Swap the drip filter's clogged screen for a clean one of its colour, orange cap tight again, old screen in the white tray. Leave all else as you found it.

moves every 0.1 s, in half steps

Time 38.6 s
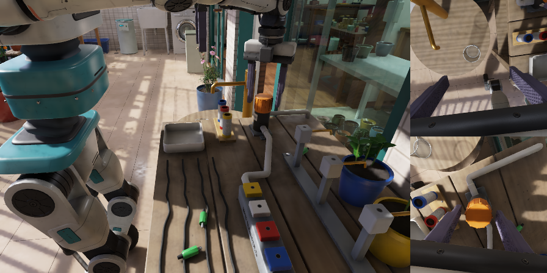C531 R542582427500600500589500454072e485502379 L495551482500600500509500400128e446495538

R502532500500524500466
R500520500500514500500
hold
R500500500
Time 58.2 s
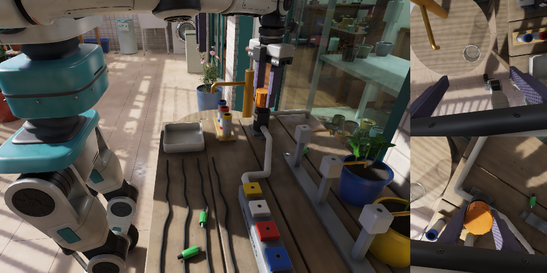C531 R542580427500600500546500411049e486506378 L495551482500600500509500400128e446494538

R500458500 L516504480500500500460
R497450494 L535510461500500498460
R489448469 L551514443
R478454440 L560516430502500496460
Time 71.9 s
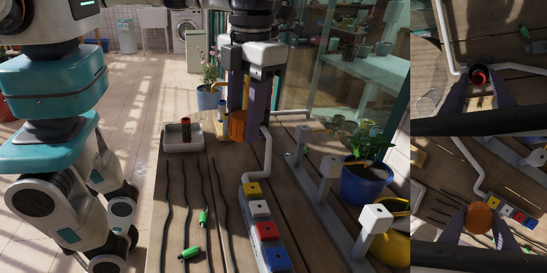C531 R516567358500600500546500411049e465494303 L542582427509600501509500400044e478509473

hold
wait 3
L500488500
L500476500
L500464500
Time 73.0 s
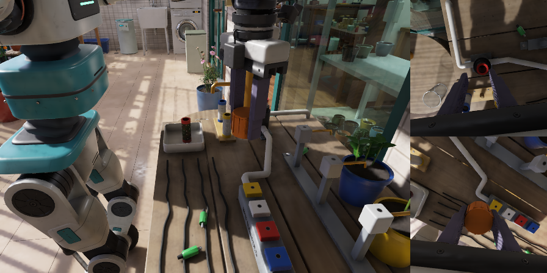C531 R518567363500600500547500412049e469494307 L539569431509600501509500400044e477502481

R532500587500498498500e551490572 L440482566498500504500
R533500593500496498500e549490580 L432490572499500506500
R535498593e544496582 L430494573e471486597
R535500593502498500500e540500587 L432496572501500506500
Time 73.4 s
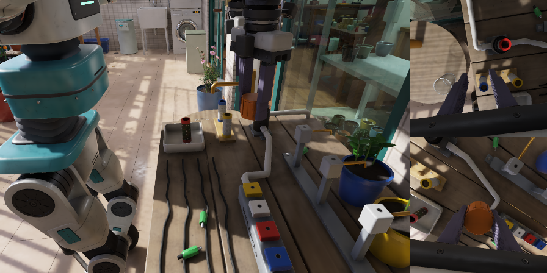C531 R525567383500600499548500412049e480492324 L525566446507600500509500400044e472499503

R535500593502498500500 L432498572501500508500
R535500593500496498500 L432496572
R535500593 L430496573501500506500
R535500593500496498500 L432496572499500506500
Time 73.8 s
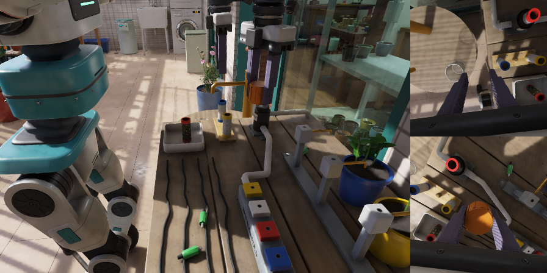C531 R533567403499600499550500413049e486494345 L510565461504600500509500400044e463498521

R535502593 L436496568499500506500
R534508589502498498500 L449496555
R533516581502498498500 L465498537500500504500
R525526558 L484500518
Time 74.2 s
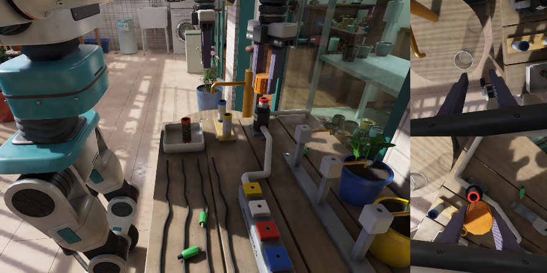C531 R540568423499600500552501414049e487499370 L499564473501600499509499400044e452499533

R515530533500498498500 L495500507
R507520511 L500500500
hold
R502500498
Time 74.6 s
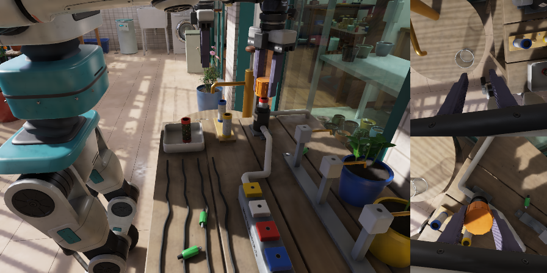C531 R542573427500600500553500415049e485502378 L498564474500600500509500400044e452499534

hold
R500502500
R500520500
R502538500
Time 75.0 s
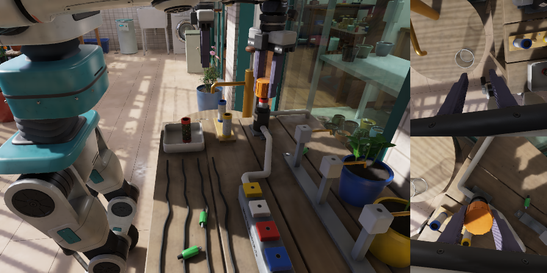C531 R542574427500600500553500415049e485503378 L498564474500600500509500400044e452499534

R502542500
R500536500
R500528500
R500520500
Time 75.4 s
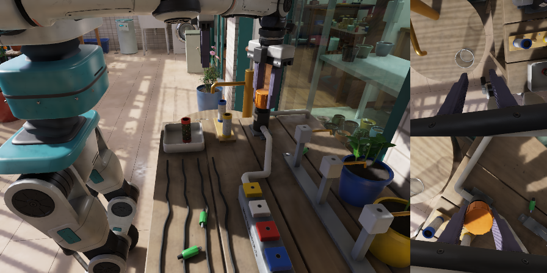C531 R542582427500600500553500415049e485508378 L498564474500600500509500400044e452499534

R500510500
hold
hold
R500504498500550500500
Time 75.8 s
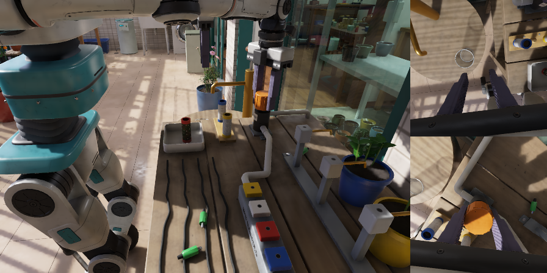C531 R542583427500600500549500413049e485508378 L498564474500600500509500400044e452499534

R500506498500600500500
R500506498500618500500
R500506500500618500500 L500500500
R500506500500620500500
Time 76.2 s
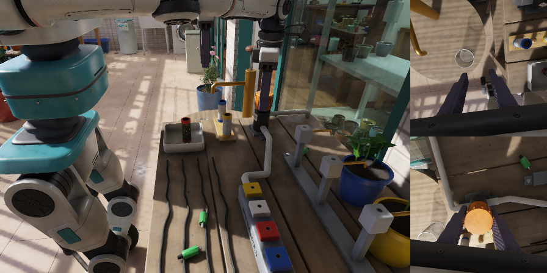C531 R542583427500600500465500406049e485508378 L498564474500600500509500400044e452499534

R500506500500620500500
R500506500500620500500
R500506500500620500500
R500506500500620500500
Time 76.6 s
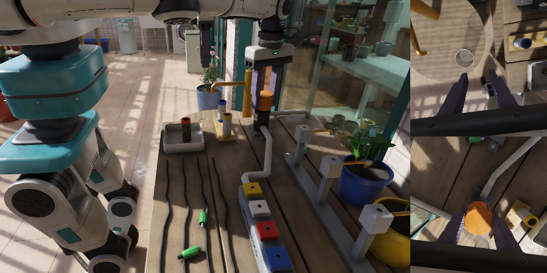C531 R542583427500600500405500468049e485508378 L498564474500600500509500400044e452499534

R500506500500620500500e498492504 Le500498500
R500506500500620500500
R500506500500620500500
R500506500500620500500
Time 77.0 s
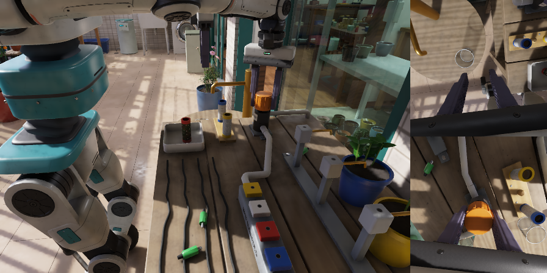C531 R542584427500600500416500554049e485506379 L498564474500600500509500400044e452499534

R500506500500620500500
R502506500500620500500
R502506500500620500500
R502506500500620500500
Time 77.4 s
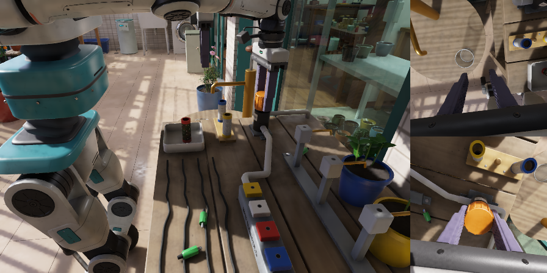C531 R542584427500600500489500599049e485506379 L498564474500600500509500400044e452499534

R502506500500622500500
R502506500500622500500
R502506500500620500500
R502506500500620500500
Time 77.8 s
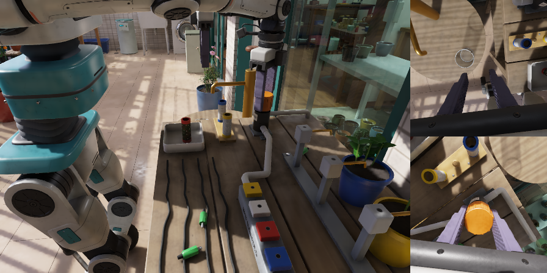C531 R542584427500600500571500571049e485505380 L498564474500600500509500400044e452499534

R502506498500620500500
R502506498500620500500
R502506498500620500500
R502506498500620500500
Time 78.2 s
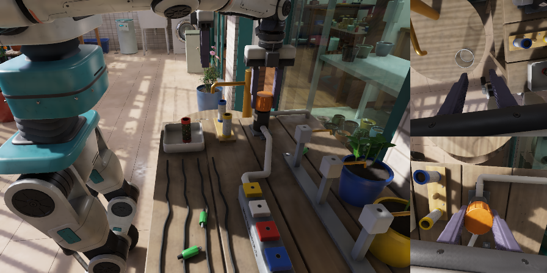C531 R542584427500600500599500490049e485505380 L498564474500600500509500400044e452499534

R500506498500612500513
R500506498500570500500
R500506498500526500500
R500504500500506500500
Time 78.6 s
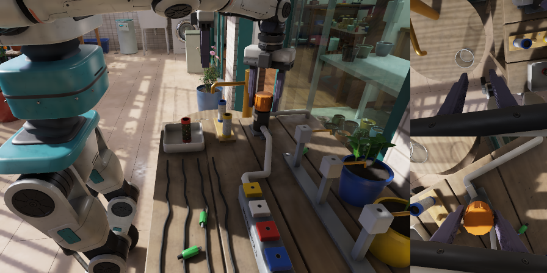C531 R542585427500600500586500449062e485505380 L498564474500600500509500400044e452499534

R502498500500494500500
R500498502500450500500
R500500500500406500500
R500500500500386500500
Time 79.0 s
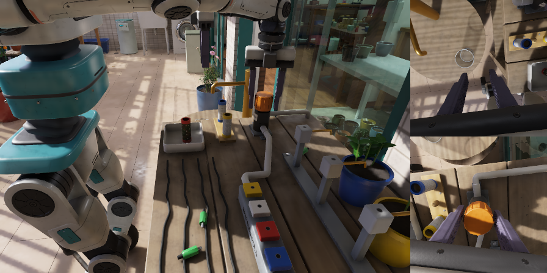C531 R542585427500600500600500494062e485505380 L498564474500600500509500400044e452499534

R500500500500382500500
R500500500500382500500
R500500500500382500500e498494500
R500500500500382500500
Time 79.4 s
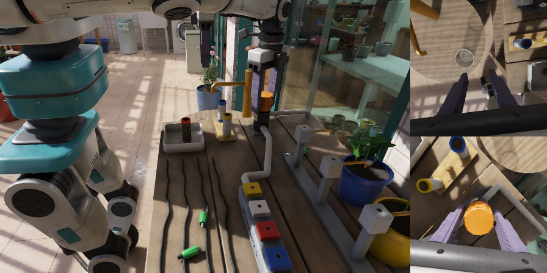C531 R542584427500600500568500574062e485505380 L498564474500600500509500400044e452499534

R502500500500382500500
R500502500500382500500
R500500500500382500500
R500498500500382500500
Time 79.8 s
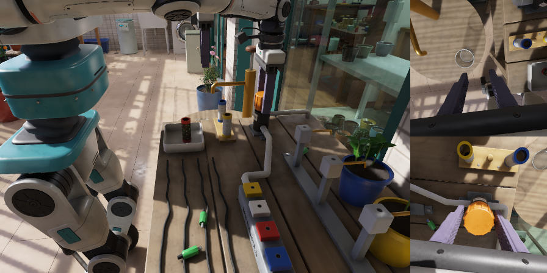C531 R542584427500600500486500599062e485506379 L498564474500600500509500400044e452499534

R500500500500382500500
R500500500500382500500
R502500500500382500500
R500500500500382502500
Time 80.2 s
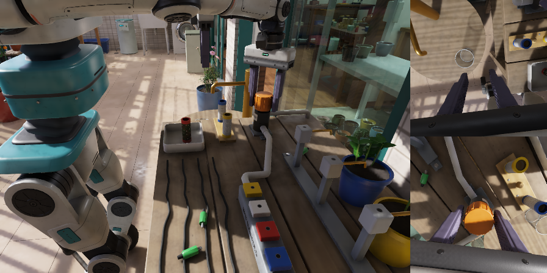C531 R542584427500600500414500551062e485506379 L498564474500600500509500400044e452499534

R500500500500382502500
R500502500500382500500
R500500500500384500500
R500500500500384500500
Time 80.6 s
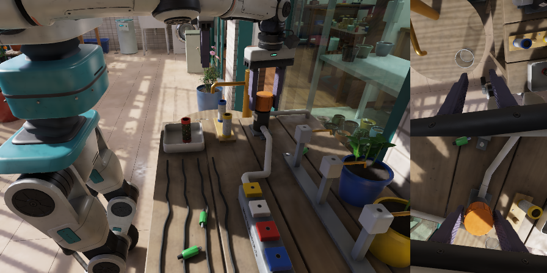C531 R542584427500600500406500466062e485507379 L498564474500600500509500400044e452499534

R500500500500390500476
R500500500500430500500
hold
R500500500500496500500
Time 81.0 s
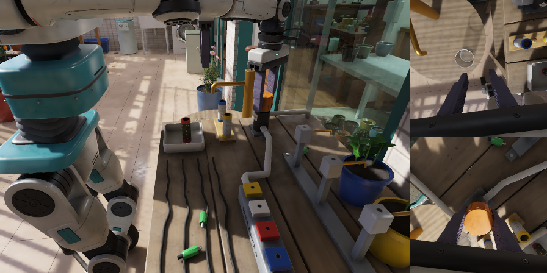C531 R542584427500600500428500431048e485508378 L498564474500600500509500400044e452499534

hold
hold
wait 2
R500500500500550500500
R500500500500600500500
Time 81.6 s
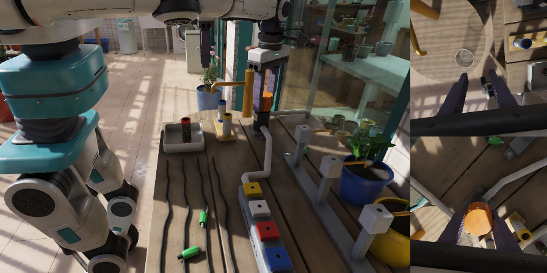C531 R542584427500600500419500441048e485508378 L498564474500600500509500400044e452499534

R500500500500616500500
R500500500500618500500
R500500500500618500500
R500500500500618500500
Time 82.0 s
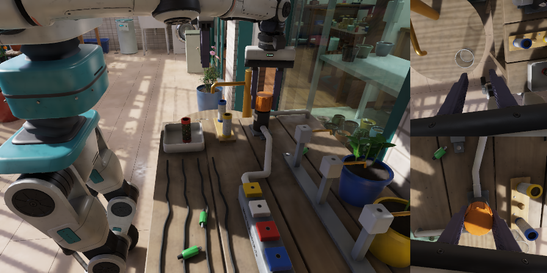C531 R542585427500600500403500525048e485508379 L498564474500600500509500400044e452499534

R500500500500618500500
R502500500500618500500e498492504 Le500502500
R502500500500618500500
R502500500500618500500
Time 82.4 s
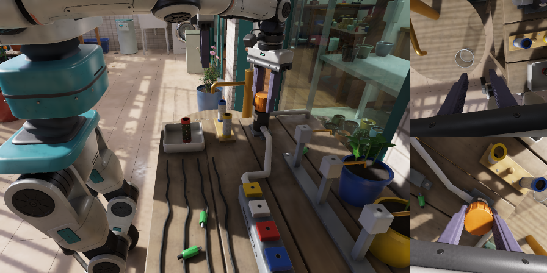C531 R542585427500600500458500591048e485507379 L498564474500600500509500400044e452499534

R502500500500620500500
R502500500500620500500
R502500500500618500500
R502500500500618500500
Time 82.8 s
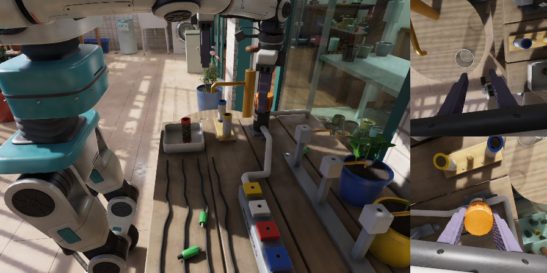C531 R542585427500600500545500589048e485506379 L498564474500600500509500400044e452499534

R502500498500618500500
R502500498500618500500
R502500498498618500500
R502500498498618500500
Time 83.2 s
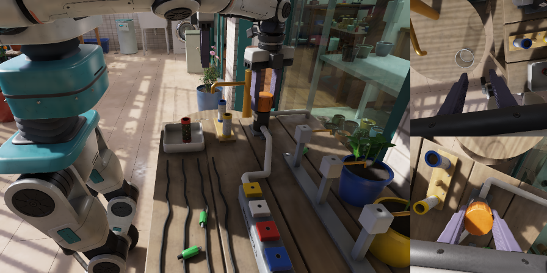C531 R542585427500600500598500522048e485505380 L498564474500600500509500400044e452499534

R502500498500618500500
R500500498500610500514
R500500498498570500500
hold
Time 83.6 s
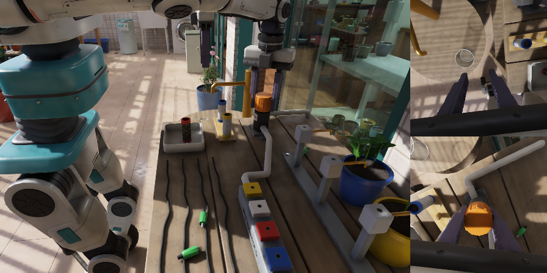C531 R542585427500600500587500451048e485505380 L498564474500600500509500400044e452499534

R500500498500504500500
hold
hold
R500500502500490500500
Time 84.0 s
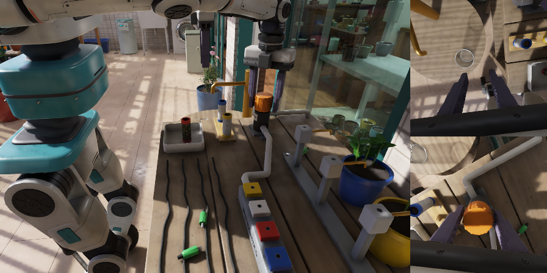C531 R542585427500600500586500449062e485505379 L498564474500600500509500400044e452499534

R500500500500450500500
R498502500500406500500
R500502500500386500500
R500500500500382500500
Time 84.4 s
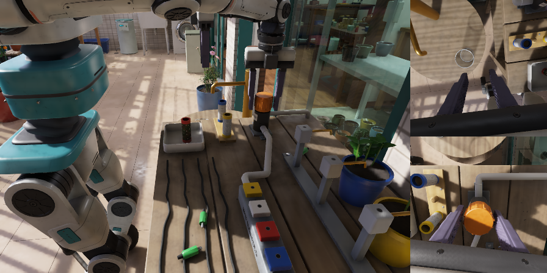C531 R542585427500600500600500505062e485506379 L498564474500600500509500400044e452499534

R500500500500382500500e498498502
R500500500500382500500
R502498500500382498500
R500500500500382500500
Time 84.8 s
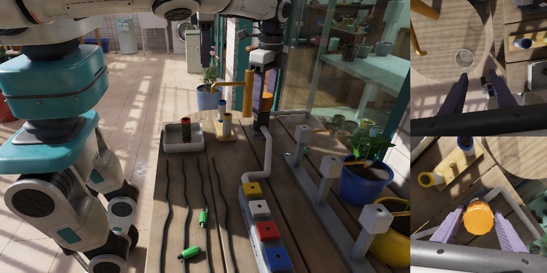C531 R542585427500600500559500581062e485506379 L498564474500600500509500400044e452499534

R500500500500382500500
R500500502500382500500
R502500500500382500500
R500500500500382500500
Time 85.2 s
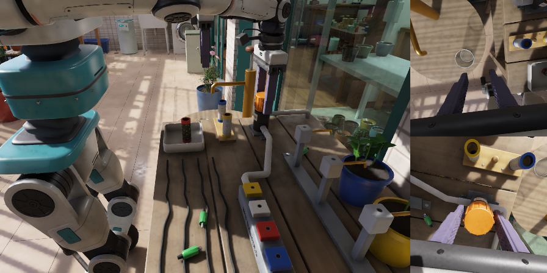C531 R542585427500600500474500597062e485507379 L498564474500600500509500400044e452499534

R500500498500382500500
R500500500500384500500
R500500500500384500500
R500502500500382500500
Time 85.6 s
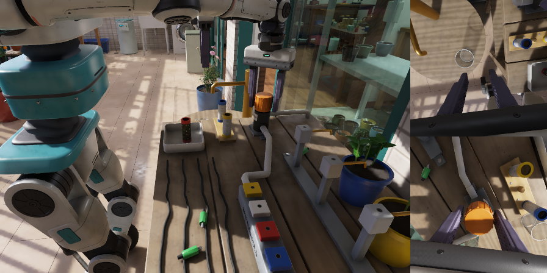C531 R542585427500600500409500542062e485507379 L498564474500600500509500400044e452499534

R500500500500382500500
R500500500500382500500
R500500500500382500500
R500500500500390500476
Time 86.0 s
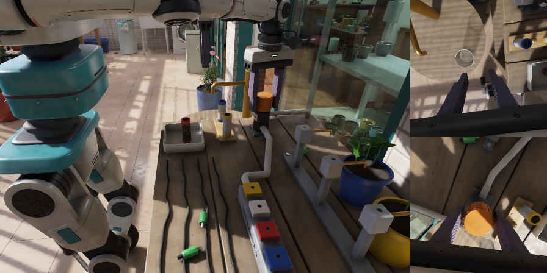C531 R542585427500600500410500456062e486508378 L498564474500600500509500400044e452499534

R500500500500430500500
hold
hold
hold
